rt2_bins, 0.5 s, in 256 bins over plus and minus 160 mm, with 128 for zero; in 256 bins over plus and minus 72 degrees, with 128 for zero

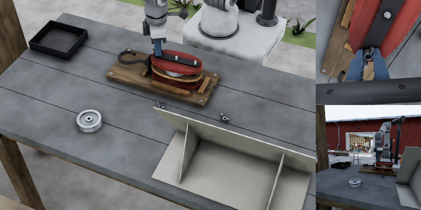R 453 -35 949, 0 0 -100, 78 62 0, 14. Base. Camera 1413 615 1932, -56 -39 -73, -53 84 -4

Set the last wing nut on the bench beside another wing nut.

0 128 128 129 128 128 161 239 128 128 128
